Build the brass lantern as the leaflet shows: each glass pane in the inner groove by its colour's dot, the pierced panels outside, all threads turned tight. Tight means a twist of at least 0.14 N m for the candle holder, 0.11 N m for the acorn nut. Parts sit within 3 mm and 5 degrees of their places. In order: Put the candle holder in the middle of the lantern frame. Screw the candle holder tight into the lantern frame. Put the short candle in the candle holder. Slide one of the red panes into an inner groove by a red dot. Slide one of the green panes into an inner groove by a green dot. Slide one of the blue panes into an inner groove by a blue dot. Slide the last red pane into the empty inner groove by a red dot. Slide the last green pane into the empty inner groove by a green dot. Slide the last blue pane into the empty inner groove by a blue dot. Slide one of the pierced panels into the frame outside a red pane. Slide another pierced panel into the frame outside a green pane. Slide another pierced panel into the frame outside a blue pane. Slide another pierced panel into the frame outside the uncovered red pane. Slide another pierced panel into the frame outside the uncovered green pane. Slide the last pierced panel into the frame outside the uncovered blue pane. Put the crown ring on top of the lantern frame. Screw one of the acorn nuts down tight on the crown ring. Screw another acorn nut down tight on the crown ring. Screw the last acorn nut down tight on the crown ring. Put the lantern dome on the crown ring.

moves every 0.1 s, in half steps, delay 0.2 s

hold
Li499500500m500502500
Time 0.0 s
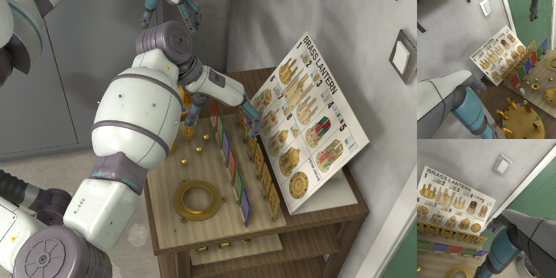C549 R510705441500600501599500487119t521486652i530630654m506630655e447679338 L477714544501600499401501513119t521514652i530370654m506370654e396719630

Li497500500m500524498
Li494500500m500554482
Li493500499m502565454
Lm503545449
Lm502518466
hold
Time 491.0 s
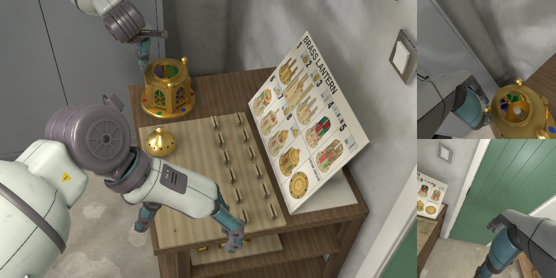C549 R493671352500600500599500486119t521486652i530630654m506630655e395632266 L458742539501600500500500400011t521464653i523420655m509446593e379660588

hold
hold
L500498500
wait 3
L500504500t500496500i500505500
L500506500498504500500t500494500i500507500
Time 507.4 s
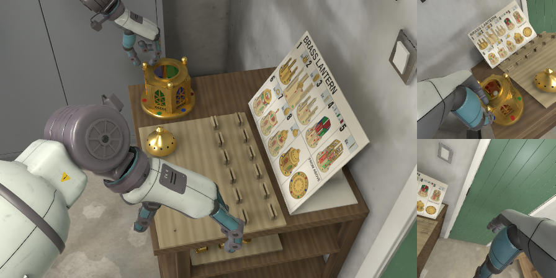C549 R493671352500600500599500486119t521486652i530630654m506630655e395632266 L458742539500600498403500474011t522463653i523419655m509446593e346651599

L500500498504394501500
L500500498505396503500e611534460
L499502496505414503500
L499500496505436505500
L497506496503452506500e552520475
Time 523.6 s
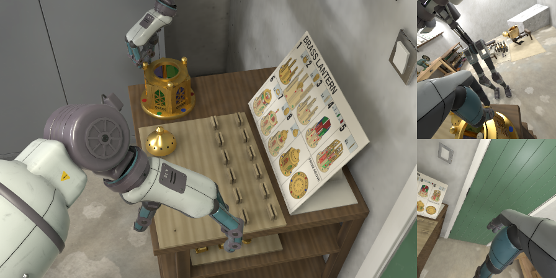C549 R493671352500600500599500486119t521486652i530630654m506630655e395632266 L458743539501600499574500567002t527458653i525427655m509444578e384651587

Lt499500500i500500499
Lt499502499i500498499
Lt499503499i500497499
Lt499503499i500497500
Lt498502500i499497500m500501502
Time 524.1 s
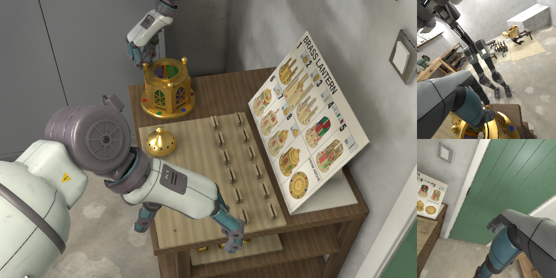C549 R493671352500600500599500486119t521486652i530630654m506630655e395632266 L459743538501600499574500567006t527461653i525423654m509444579e384651587

Lt497501501m500501507
Lt496501501m500500507
L500496500i499500501m500500508
L500482500m500500507
L500468500500498500500t499500500i499500500m500501504
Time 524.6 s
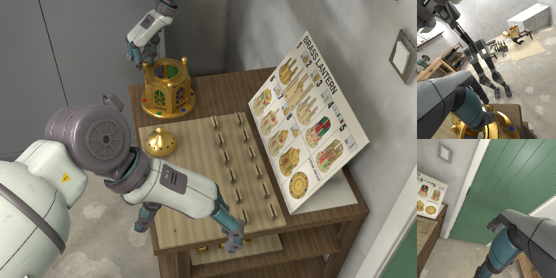C549 R493671352500600500599500486119t521486652i530630654m506630655e395632266 L459743538501600499574500568011t523464653i524420654m509445586e384651587

L504464497500484500500t499500500m500500502e487480508
L507470493500466500500m500500502
L510482486500448500500
L513494483500432500500e459500519
L515500483498424500500e451498523
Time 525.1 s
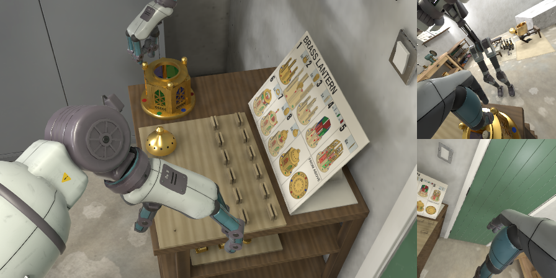C549 R493671352500600500599500486119t521486652i530630654m506630655e395632266 L460735537501600500560500580011t522464653i523420655m509446593e379648590

L517500483498418498500e443498524
L517500479498416498500e439496525
L517496479498418498500e441490521
L515500479498420498500e446488518
L517498481499422496500e454480516
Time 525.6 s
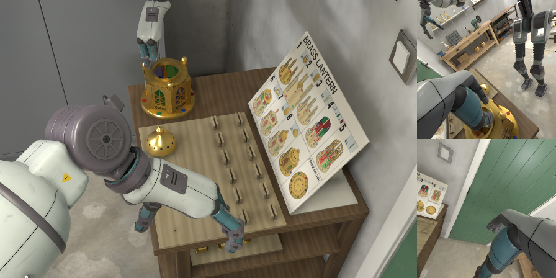C549 R493671352500600500599500486119t521486652i530630654m506630655e395632266 L465735532499600500483500599011t522464653i523420655m509446593e366646595

L513502483499432496500e468480512
L512500486499442496500e479476506
L512498488499446496500e488472502
L510500486500450498500e496478501
L507502484498452498500e492504503
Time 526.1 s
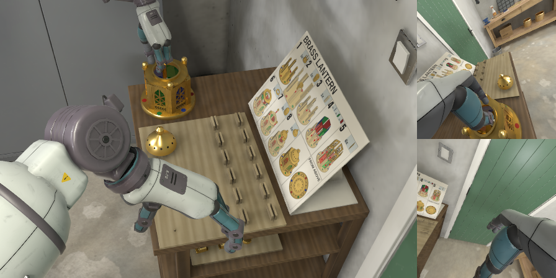C549 R493671352500600500599500486119t521486652i530630654m506630655e395632266 L469734528500600500429500570011t522464653i523420655m509446593e359639597

L510498486500454498500e487530504
L508502488500452500500e486550502
L512500488502446498500e494558499
L514502485502440498500e507552495
L515502481502434498500e525542490
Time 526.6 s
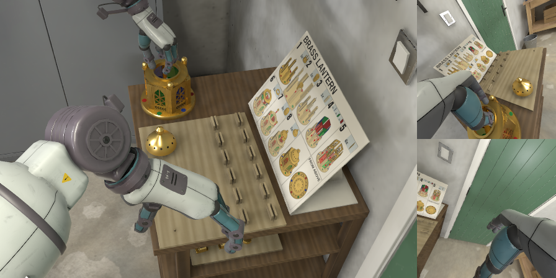C549 R493671352500600500599500486119t521486652i530630654m506630655e395632266 L471735524499600498407500536011t522464653i523420655m509446593e358647597

L519496480502428498500e544534482
L517500481502424500500e563534475
L517502481502422500500e576534468
L517500481504428499500e579530466
L513502483504442499500e573526465
